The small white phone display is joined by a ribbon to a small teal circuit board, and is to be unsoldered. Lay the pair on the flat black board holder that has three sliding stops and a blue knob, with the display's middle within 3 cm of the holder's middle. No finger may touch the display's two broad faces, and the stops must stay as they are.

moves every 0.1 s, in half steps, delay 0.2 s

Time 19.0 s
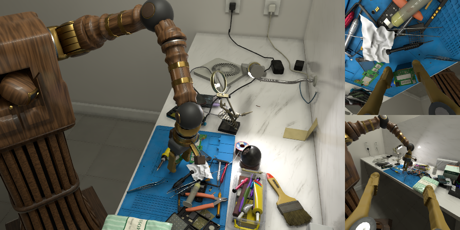C536 R397629376585511551547527416100e318557374 L500674432486597521430505429046e484571477

L513512491500500500500
L514514488497500495500
L513514491496500493500
L511514492496500493500
L507510496495500496500
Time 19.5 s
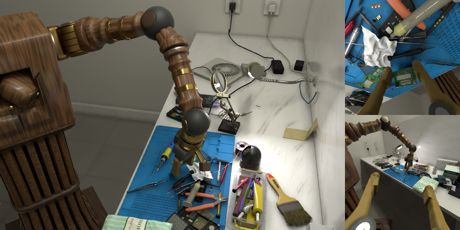C536 R397629376585511551547527416100e318557374 L503676429485596522429505429046e484575474

L504506498495500496514
L503502501
hold
hold
hold
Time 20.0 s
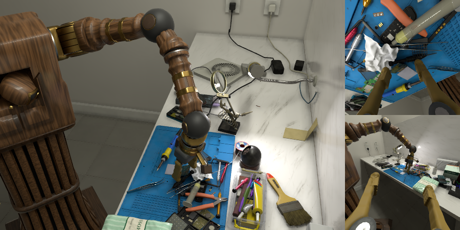C536 R397629376585511551547527416100e318557374 L504678428487597519430505429060e484576474

L497494504495500494500
L497492504486502487500
L499488503478502480500
L501486502471502475500
L503484501466502470500
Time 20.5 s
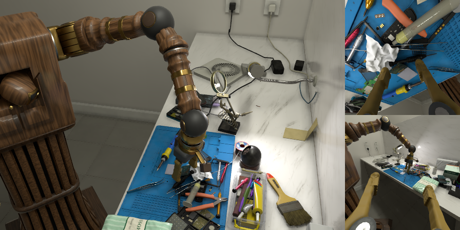C536 R397629376585511551547527416100e318557374 L505678428492599514429504429060e484573476

L502484499464502469500
L500484500464502469500
L499486498464502469500
L497488499464502469500e442456433
L493494499465504471500
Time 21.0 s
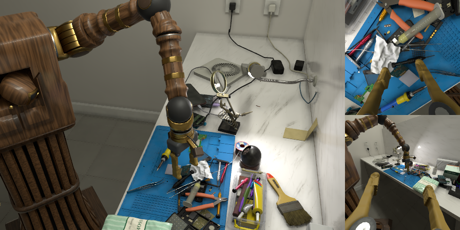C536 R397629376585511551547527416100e318557374 L506675427512599491429502429060e480561480

L494494501464502474500e368484330
L496490497464502474500
L500486496463502472500
L503484492464504469500
L505486493466504470500
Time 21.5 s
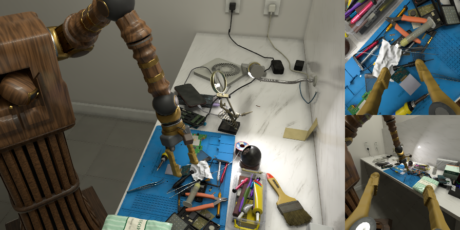C536 R397629376585511551547527416100e318557374 L506674427530590468429499429060e454556451

L507488492470502473500
L504492495478502480500
hold
L501496502
hold
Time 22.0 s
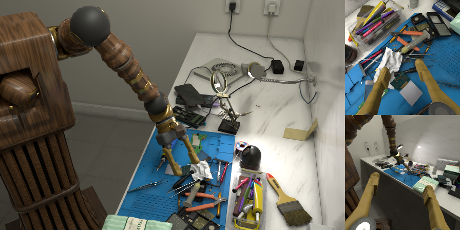C536 R397629376585511551547527416100e318557374 L507672425542577452428497431060e446564440

hold
hold
L501502506502490504496
L504506512503478505500
L507508517505466509500
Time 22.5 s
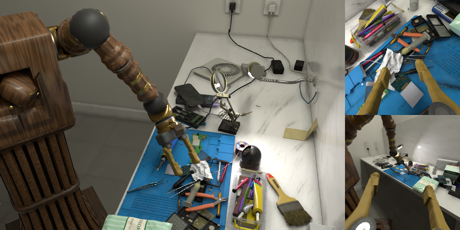C536 R397629376585511551547527416100e318557374 L507672425543577452428497431058e446564440

L508510520506460511500
L511512521506456512500
L511514521507454514500
L509516522507452514500e511512499
L509516522507454514500e509516495
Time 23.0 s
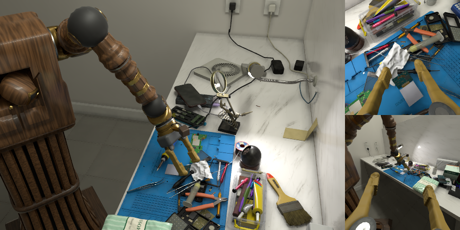C536 R397629376585511551547527416100e318557374 L510674429548581467449496414056e445563441

L508516519508458511500e508520494
L506514515507466510500e513520495
L502508512505476506500e514518497
hold
L498500505
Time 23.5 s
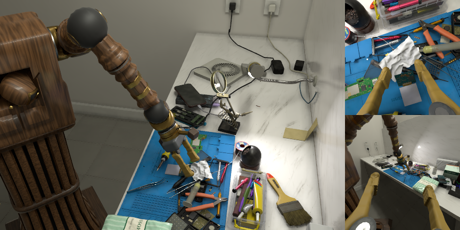C536 R397629376585511551547527416100e318557374 L512677432548586484474497404056e444564440

hold
hold
hold
L496508502
L496514502499500503500
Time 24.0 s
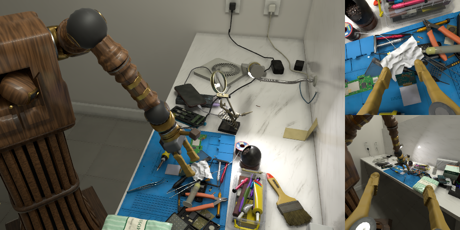C536 R397629376585511551547527416100e318557374 L512677432548587486476497403056e444564440

L496518502e524528499
L496516502e522526500
L496512502499502503500e517524498
hold
hold
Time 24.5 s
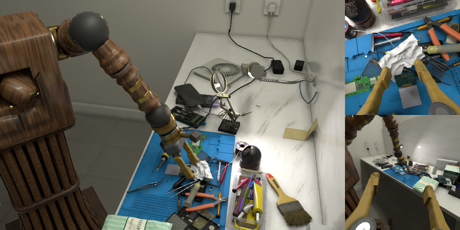C536 R397629376585511551547527416100e318557374 L512680432547587485476497403056e445566439

hold
L497500504
L497500504500500500487
hold
hold
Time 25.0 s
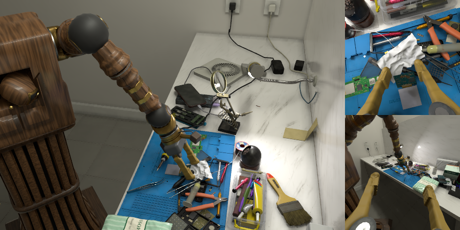C536 R397629376585511551547527416100e318557374 L512681432546587485475496403054e445567439

hold
hold
hold
L498496501499504494500
L500492500494508485500
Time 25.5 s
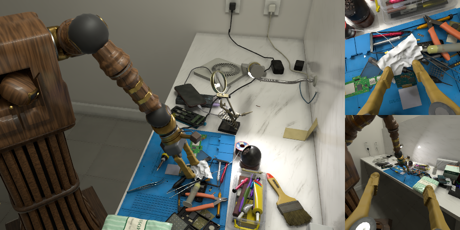C536 R397629376585511551547527416100e318557374 L512681432546587485476496403046e445567439

L502488499491514475500
L503486496489520470500e445570455
L504486495488520468500e456564464
L505490497490514476500e477546478
L502494499494508485500
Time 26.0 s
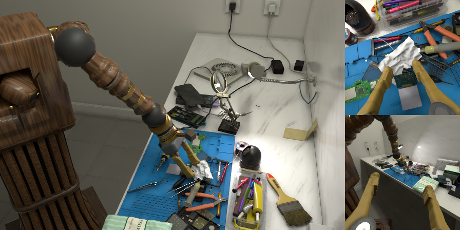C536 R397629376585511551547527416100e318557374 L512679431556579476466496406046e435575432

hold
hold
L499498503500500500511
hold
hold
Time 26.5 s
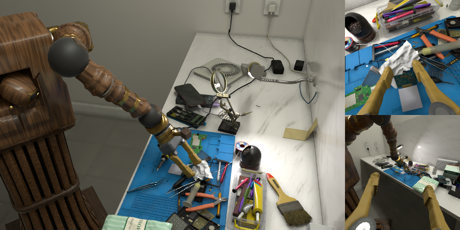C536 R397629376585511551547527416100e318557374 L513678430561575472463496407047e433578430

hold
L497500504
L496502505502502508500
L496504505507502517500
L493504504511502526500
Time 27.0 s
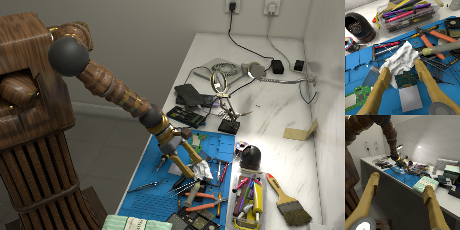C536 R397629376585511551547527416100e318557374 L513678431560575473463496407057e434578431

L493504504514502531500
L491504505514502536500
L491502505514504536500
L491502505512504532500
L493500504511504526500
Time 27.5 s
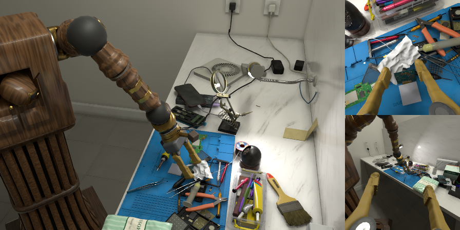C536 R397629376585511551547527416100e318557374 L512680431543588479463496407057e448565441

hold
hold
hold
hold
L495500503499500503500
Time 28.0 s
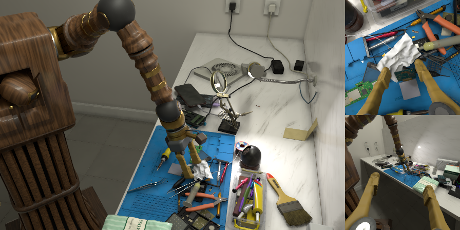C536 R397629376585511551547527416100e318557374 L512680431533593483462497408057e460559454

hold
L495500503
hold
hold
hold
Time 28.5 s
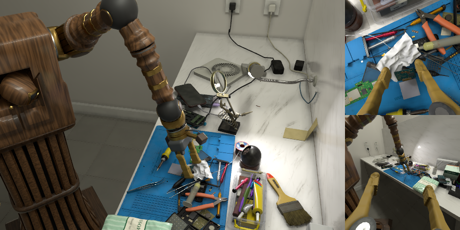C536 R397629376585511551547527416100e318557374 L511679431532593483462496408057e462559455

L495502503
hold
L494502501
hold
hold
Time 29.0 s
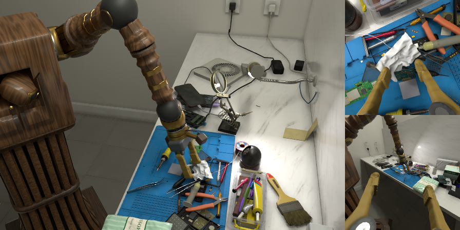C536 R397629376585511551547527416100e318557374 L511680431532593483462496408057e462559455

hold
L495506503498496492500
L495508503496494484500
L494510501495494482500
L493506499496494484500
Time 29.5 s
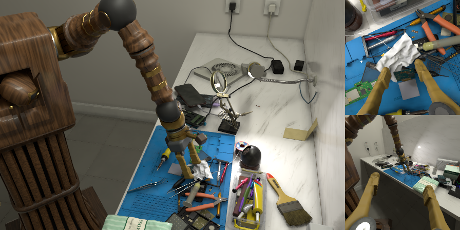C536 R397629376585511551547527416100e318557374 L511680431535592483463496407057e457560450

hold
L496502502497498495500
hold
hold
hold
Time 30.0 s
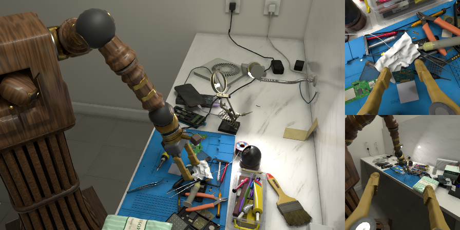C536 R397629376585511551547527416100e318557374 L511681431542589482466497406057e448565441

L496500505500500500479
hold
hold
L497500504
hold
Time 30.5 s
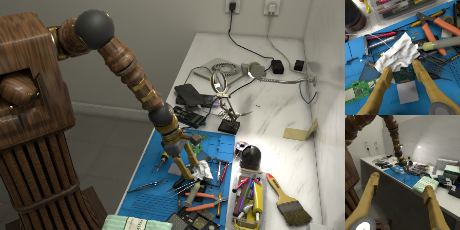C536 R397629376585511551547527416100e318557374 L511681431542589482466497406047e448565441

hold
hold
L495490503500502500500
L495480503
L491462505500504500500
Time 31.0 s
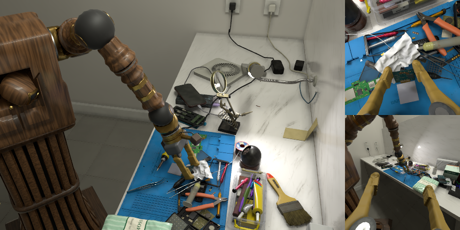C536 R397629376585511551547527416100e318557374 L511681431542589482466497406046e448565441

L490446507500506500500
L485426515500508500500
L481410524500508500500
L473404548502510499500
L472408576503510501500
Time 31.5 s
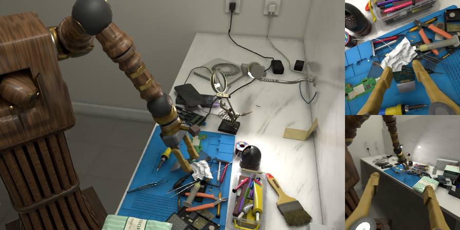C536 R397629376585511551547527416100e318557374 L510670432542589480462497407046e446554447

L475428603503510501500
L479452624503510501500
L484474637504512503500
L487490642506512503500
L489498643507510505500
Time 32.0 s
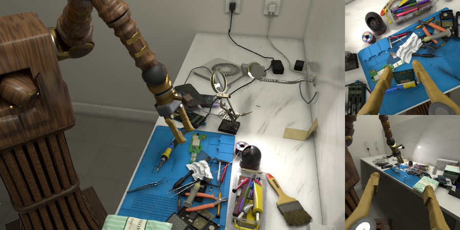C536 R397629376585511551547527416100e318557374 L506656450540589478456498410046e444540460

L490506645507510505500
L493510646506510508500
L493516646507512510500e575512562
L497522646510512515500e576514571
L500528642512512519500
